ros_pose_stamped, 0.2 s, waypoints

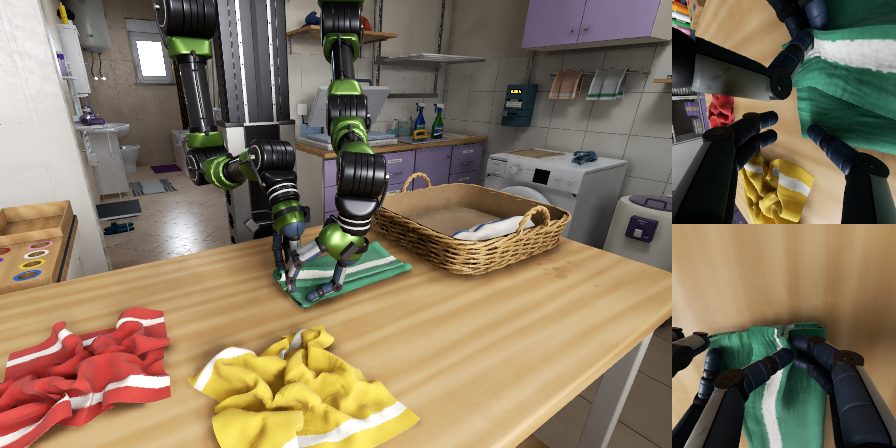R 516 -156 911, 2 0 -100, -100 1 -2, 0, tips 0 2 140, 12 16 148, -12 16 148. L 598 -174 923, -23 -68 -70, 14 69 -71, 32, tips 0 34 145, 12 -15 147, -12 -14 147. Base. Camera 1112 -398 1263, -80 47 -36, 51 86 0
right_pose: {position: {x: 0.5156, y: -0.1562, z: 0.9108}, orientation: {x: -0.704, y: 0.710, z: -0.009, w: 0.007}}
right_gripper: {position: 0.0000}
right_thumb: {thumb_x: 0.0000, thumb_y: 0.0016, thumb_z: 0.1396}
right_index: {index_x: 0.0115, index_y: 0.0161, index_z: 0.1481}
right_middle: {middle_x: -0.0115, middle_y: 0.0157, middle_z: 0.1480}
left_pose: {position: {x: 0.5979, y: -0.1742, z: 0.9229}, orientation: {x: -0.109, y: -0.916, z: 0.378, w: 0.079}}
left_gripper: {position: 0.0320}
left_thumb: {thumb_x: 0.0000, thumb_y: 0.0344, thumb_z: 0.1452}
left_index: {index_x: 0.0115, index_y: -0.0149, index_z: 0.1466}
left_middle: {middle_x: -0.0115, middle_y: -0.0144, middle_z: 0.1467}
base: {forward: 0.0000, left: 0.0000, turn_left: 0.000}

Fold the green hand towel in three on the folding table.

right_pose: {position: {x: 0.5111, y: -0.1571, z: 0.9101}, orientation: {x: -0.704, y: 0.710, z: -0.008, w: 0.006}}
right_thumb: {thumb_x: 0.0000, thumb_y: 0.0082, thumb_z: 0.1357}
right_index: {index_x: 0.0115, index_y: 0.0111, index_z: 0.1470}
right_middle: {middle_x: -0.0115, middle_y: 0.0114, middle_z: 0.1468}
left_pose: {position: {x: 0.5981, y: -0.1747, z: 0.9218}, orientation: {x: -0.109, y: -0.915, z: 0.380, w: 0.079}}
left_gripper: {position: 0.0345}
left_thumb: {thumb_x: 0.0000, thumb_y: 0.0365, thumb_z: 0.1454}
left_index: {index_x: 0.0115, index_y: -0.0153, index_z: 0.1470}
left_middle: {middle_x: -0.0115, middle_y: -0.0147, middle_z: 0.1468}
base: {forward: 0.0000, left: -0.0001, turn_left: 0.000}
